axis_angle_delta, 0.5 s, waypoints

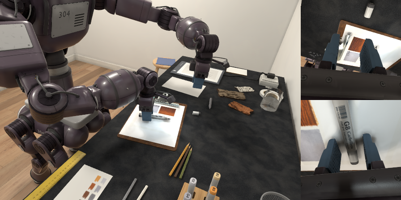R 606 -41 19, 7 3 -100, 31 -95 -1, 40. L 755 129 136, -4 -2 -100, 31 -95 1, 38. Camera 897 -666 530, -35 77 -54, 89 44 6

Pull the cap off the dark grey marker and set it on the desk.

right position: -0.8 -0.3 6.9; rotation: -0.08 -0.79 -0.60 0.1
left position: 0.0 0.0 0.0
